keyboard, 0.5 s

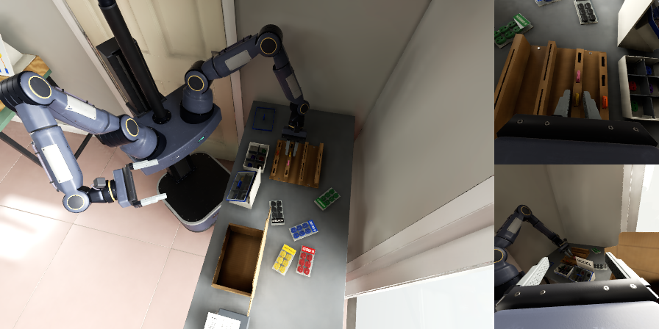R -308 738 376, 92 16 35, 34 12 -93, 110. L 167 1087 681, -14 81 -57, -97 0 24, 25. Base. Camera 1131, -3 87 50, 100 4 0

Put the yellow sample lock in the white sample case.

L> x21
